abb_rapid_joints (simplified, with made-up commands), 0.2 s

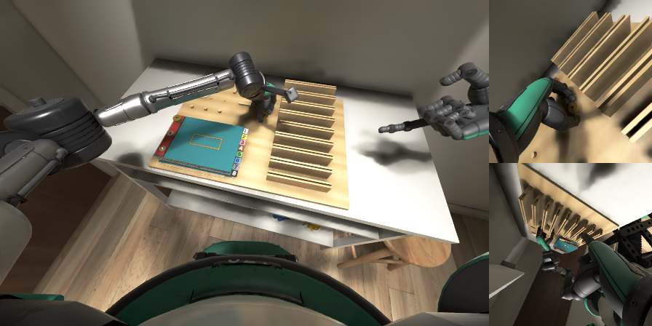R joints -10 55 36 110 -52 89 -56, 400 -306 239, 32 91 27, -7 31 -95, 56, tips 17 21 106, 26 143 97, 6 40 64, -10 38 59, -21 38 54. L joints 74 21 -79 90 43 -64 45, 553 -52 27, 0 -1 -100, -89 45 0, 30, tips 15 -22 125, 24 -67 125, 6 -67 125, -10 -40 66, -22 -39 59. Torso joints 232. Base. Head 1 52. Camera 131 2 446, 49 1 -87, 2 -100 0
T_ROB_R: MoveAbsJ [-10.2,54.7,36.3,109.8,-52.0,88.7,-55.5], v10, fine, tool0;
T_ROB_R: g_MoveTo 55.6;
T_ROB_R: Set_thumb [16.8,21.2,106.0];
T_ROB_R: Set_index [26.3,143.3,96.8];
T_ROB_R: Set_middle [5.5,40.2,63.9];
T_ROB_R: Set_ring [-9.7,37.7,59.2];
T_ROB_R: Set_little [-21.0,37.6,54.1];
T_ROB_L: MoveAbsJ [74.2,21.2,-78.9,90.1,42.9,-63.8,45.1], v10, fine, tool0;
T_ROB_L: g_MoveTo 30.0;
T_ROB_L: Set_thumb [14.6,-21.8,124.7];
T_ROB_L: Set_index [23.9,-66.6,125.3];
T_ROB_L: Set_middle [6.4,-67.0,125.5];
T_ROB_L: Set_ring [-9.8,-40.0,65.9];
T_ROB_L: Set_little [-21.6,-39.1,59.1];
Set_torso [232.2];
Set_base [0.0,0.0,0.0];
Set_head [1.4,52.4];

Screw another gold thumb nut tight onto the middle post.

T_ROB_R: MoveAbsJ [-10.0,54.8,36.1,109.6,-51.9,88.7,-55.5], v10, fine, tool0;
T_ROB_R: g_MoveTo 55.5;
T_ROB_R: Set_index [26.3,142.8,96.8];
T_ROB_R: Set_middle [5.5,39.9,64.6];
T_ROB_R: Set_ring [-10.0,37.7,59.5];
T_ROB_R: Set_little [-20.4,37.5,54.2];
T_ROB_L: MoveAbsJ [74.1,21.2,-79.0,89.9,42.6,-63.5,45.2], v10, fine, tool0;
T_ROB_L: g_MoveTo 11.6;
T_ROB_L: Set_thumb [14.6,-28.8,124.7];
T_ROB_L: Set_index [23.9,-61.6,125.3];
T_ROB_L: Set_middle [6.3,-62.0,125.5];
T_ROB_L: Set_ring [-9.8,-39.9,65.9];
T_ROB_L: Set_little [-21.4,-39.1,59.2];
Set_base [0.1,0.0,0.0];
